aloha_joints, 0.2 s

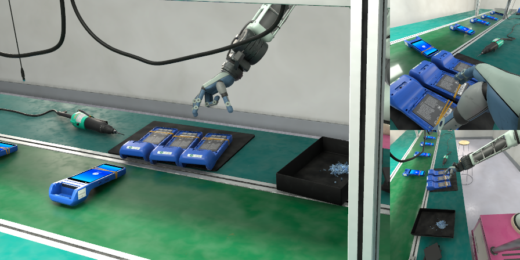R joints -32 24 28 109 -80 6 126, 635 531 850, -25 57 -78, 95 31 -7, 81, tips 13 -11 103, 20 89 104, 5 90 105, -8 34 56, -18 33 50. Camera -224 2007 1496, 49 -78 -38, -86 -50 -8
[-0.561, 0.424, 0.489, 1.898, -1.395, 0.105, 2.207, 1.00, 0.013, -0.011, 0.103, 0.020, 0.089, 0.104, 0.005, 0.090, 0.105, -0.008, 0.034, 0.056, -0.018, 0.033, 0.050]

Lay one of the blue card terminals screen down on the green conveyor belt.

[-0.613, 0.519, 0.566, 1.790, -1.480, 0.324, 2.272, 1.00, 0.013, -0.010, 0.103, 0.020, 0.089, 0.104, 0.005, 0.090, 0.105, -0.008, 0.034, 0.056, -0.018, 0.033, 0.051]
